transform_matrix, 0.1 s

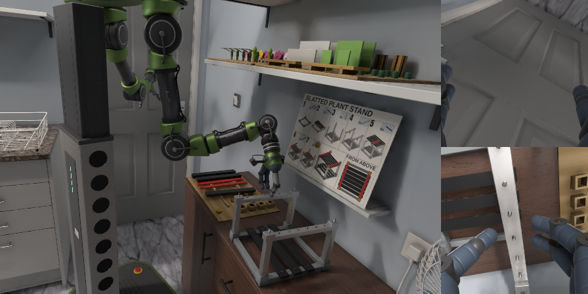R 358 -521 1005, 4 1 -100, 42 91 3, 37, tips 0 -28 146, 12 26 147, -12 26 147. L 532 685 1111, 33 34 -88, -94 6 -33, 126, tips 0 75 145, 12 -74 147, -12 -74 147. Base. Camera -440 -1066 1471, 66 68 -32, 73 -67 8
right matrix: -0.906 0.422 0.039 0.358 0.423 0.906 0.010 -0.521 -0.031 0.026 -0.999 1.005; gripper: 0.037; thumb: 0.000 -0.028 0.146; index: 0.012 0.026 0.147; middle: -0.012 0.026 0.147
left matrix: 0.060 -0.941 0.334 0.532 -0.937 0.063 0.344 0.685 -0.345 -0.333 -0.878 1.111; gripper: 0.126; thumb: 0.000 0.075 0.145; index: 0.012 -0.074 0.147; middle: -0.012 -0.074 0.147
base: 0.000 0.000 0.000

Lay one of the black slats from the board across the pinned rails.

right matrix: -0.770 0.615 0.168 0.371 0.606 0.788 -0.107 -0.504 -0.198 0.020 -0.980 1.030; gripper: 0.040; thumb: 0.000 -0.029 0.146; index: 0.012 0.028 0.147; middle: -0.012 0.027 0.147
left matrix: 0.060 -0.941 0.334 0.531 -0.937 0.063 0.344 0.686 -0.345 -0.334 -0.877 1.111
